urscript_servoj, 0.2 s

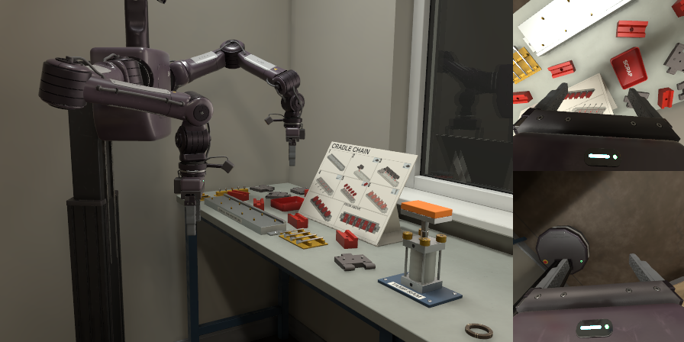R joints 101 98 -117 131 -80 -11 -61, 284 -370 138, -1 0 -100, 7 -100 0, 110. L joints 116 33 -131 90 -65 22 143, 540 225 206, 0 0 -100, 0 100 0, 110. Torso joints 790. Base. Camera 493 -1513 471, -5 98 -17, 100 5 0
servoj([1.7684, 1.7084, -2.0338, 2.2929, -1.3903, -0.1942, -1.0683]) # right
rq_move(0) # right
servoj([2.0269, 0.5834, -2.2794, 1.5629, -1.1278, 0.3784, 2.4975]) # left
rq_move(0) # left
set_torso([0.790])
set_base([0.000, 0.000, 0.0000])

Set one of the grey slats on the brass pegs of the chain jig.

servoj([1.7688, 1.7095, -2.0329, 2.2959, -1.3919, -0.1948, -1.0662]) # right
servoj([1.9853, 0.6650, -2.2254, 1.5699, -1.1817, 0.3219, 2.3902]) # left
rq_move(28) # left
set_base([0.000, 0.000, 0.0001])
